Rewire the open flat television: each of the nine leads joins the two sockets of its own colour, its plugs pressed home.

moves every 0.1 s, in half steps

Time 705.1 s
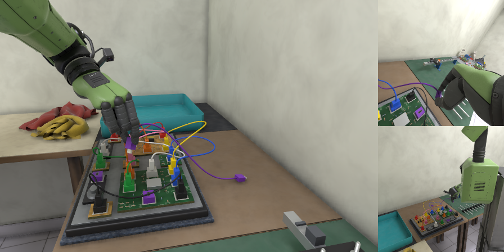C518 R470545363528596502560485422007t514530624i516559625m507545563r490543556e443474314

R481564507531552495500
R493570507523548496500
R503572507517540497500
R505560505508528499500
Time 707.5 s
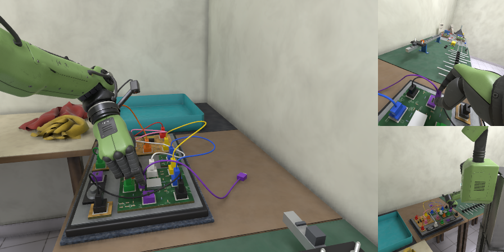C518 R474567365535594506522498403007t515530624i516559625m507545563r490543556e429495323

R528514505500502498500
R516512503
R506510501500500502500
R500508500
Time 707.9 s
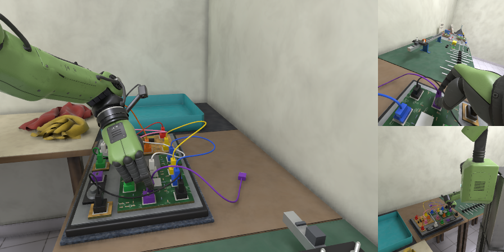C518 R477570365534594506522498402007t514530624i516560625m507545563r490543556e430497325

hold
R500504500
hold
R496502497
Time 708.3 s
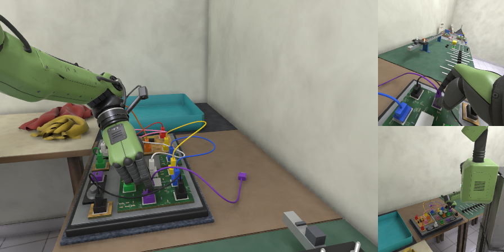C518 R477570365534594506522498402007t514530624i516560625m507545563r490543556e430497326

R494502497500500502500
R494502499
R494504499
R492504497
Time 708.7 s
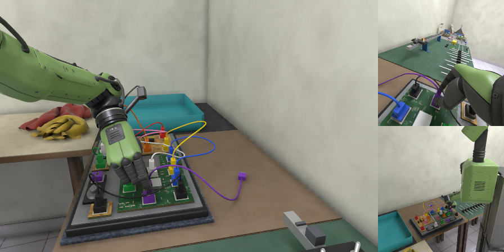C518 R476570365534594506522498402007t515530624i516560625m507545563r490543556e429497325

R490504496500500502500
R492504497
R494504497
R498504500
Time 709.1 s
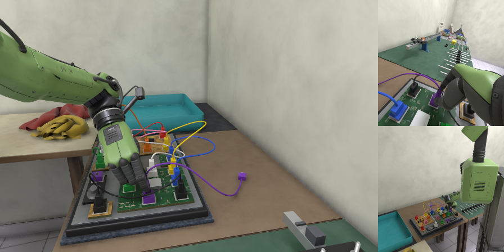C518 R475570365533594506522498402007t515530624i517560625m507545563r490543556e429497325

R500504500
R502504500
R502504498
R502504498
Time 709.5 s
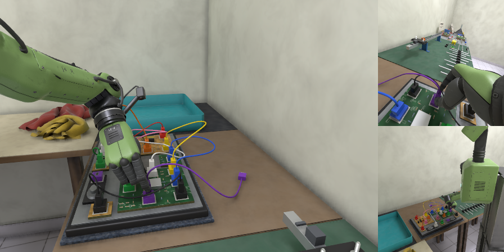C518 R475570365533594506522498402007t515530624i517559625m507545563r490543556e429497325

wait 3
Rt503528489i504475488
Rt504538482i506466481
R500504498498498502500t505538482
R501502494495494503500
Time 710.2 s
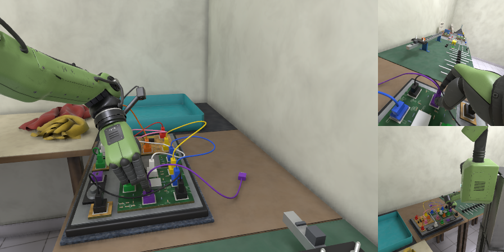C518 R475570365533594506522498403006t515531624i517559624m507545563r490543556e429497325

R499502494498498502500
R497504493501512496500
R498504498499516496500
R501504506493508505500
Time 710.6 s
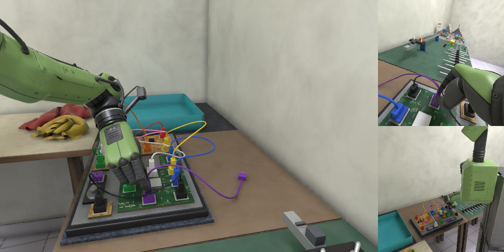C518 R475570365534594504519498402006t515531624i517559624m507545563r490543556e429498326

R503504507490494510500
R503502505492484513500t504538482i506465480
R501504496499484506500
R496506487511494496500
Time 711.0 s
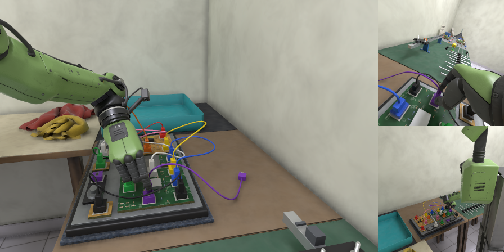C518 R476570365529596502525494403006t515531624i517559624m507545563r490543556e429498327

R496508487509506494500
R501508494492512501500
R502508500489514502500
R498510500505512495500
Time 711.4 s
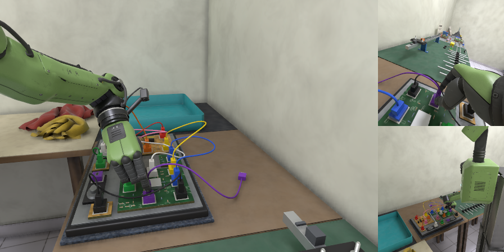C518 R475570365531595501520494402006t515531624i517559624m507545563r490543556e429499328

R499510496509500497500
R503508492494484509500
R505510493492482513500
R501512494501492504500
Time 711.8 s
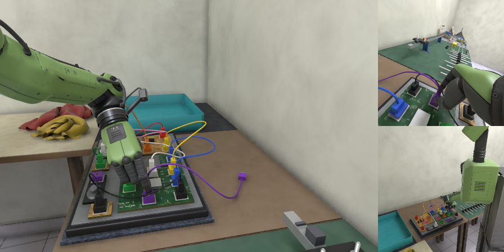C518 R475571365529596502525495403006t516531624i517559624m507545563r490543556e429498327

R499512492504502499500
R503514492500506500500
R503514494495506503500t504539481i506467482
R503516494498504502500
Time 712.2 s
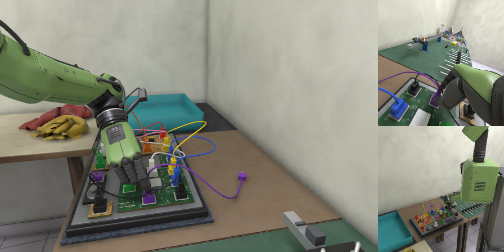C518 R475571365530595503523495403006t516531624i517559624m507545563r490543556e429498327

R503516492
hold
hold
hold
R503514492500500502500
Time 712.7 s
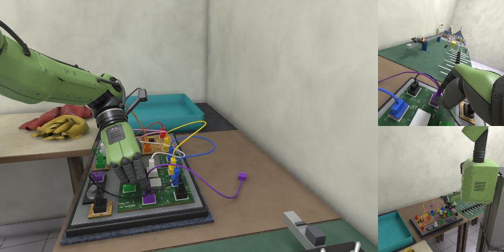C518 R475571365531595503522496403006t517531624i516558624m507545563r490543556e429499327

R502514490502496502500
hold
R503514494497504504500
R504516499493512503500
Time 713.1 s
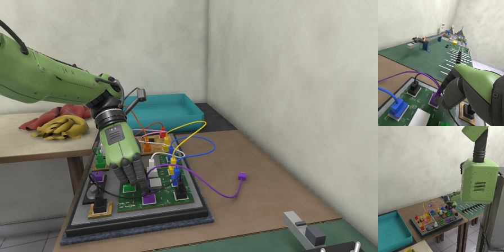C518 R475571365531595503523496403006t518531624i516558624m507545563r490543556e429498327

R503518496498512502500
R501520492502506498500
R504520489502498500500
R506520489499492506500
